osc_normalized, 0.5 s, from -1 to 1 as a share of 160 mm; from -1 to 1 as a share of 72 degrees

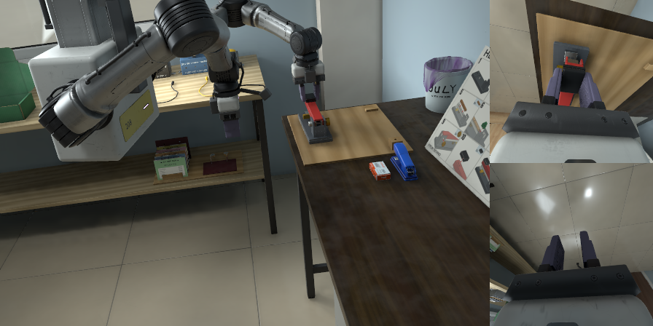R 341 22 125, 0 0 -100, 25 -97 0, 30. L 516 340 93, 0 -1 -100, 97 25 0, 31. Base. Camera 689 -1190 669, -23 86 -46, 97 20 -12

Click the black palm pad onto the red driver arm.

[0.000, 0.000, 0.000, 0.000, 0.000, 0.000, 0.36, -0.004, 0.005, 0.039, 0.000, 0.000, 0.000, 1.00, 0.000, 0.000, 0.000]
